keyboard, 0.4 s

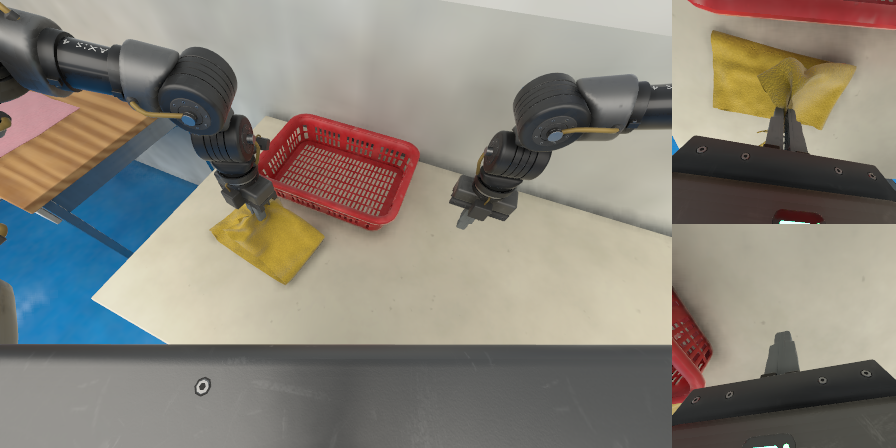R 298 506 320, 0 100 0, 91 -1 -42, 0. L -175 476 326, 0 100 -1, 83 0 -55, 4. Base. Head 0 58. Camera 1398, 0 85 53, 100 0 0

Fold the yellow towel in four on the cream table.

L> a32 f33 w22 e1 x4
